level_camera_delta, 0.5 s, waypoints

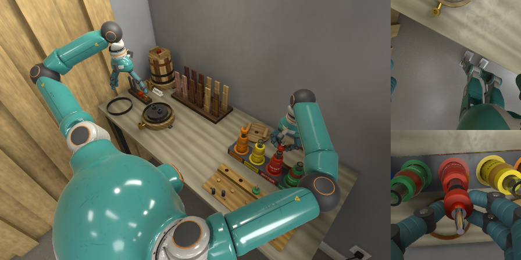R 310 698 564, -2 100 3, -72 -4 70, 20, tips 0 -18 144, 12 21 146, -12 17 146. L -307 553 788, 0 100 0, 94 0 -33, 126, tips 0 75 145, 12 -74 147, -12 -74 147. Base. Camera 1726, -4 72 69, 100 5 0

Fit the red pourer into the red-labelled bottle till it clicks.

R500516500499500499485t500532483i500471487m500473487 L500500500 B500500500
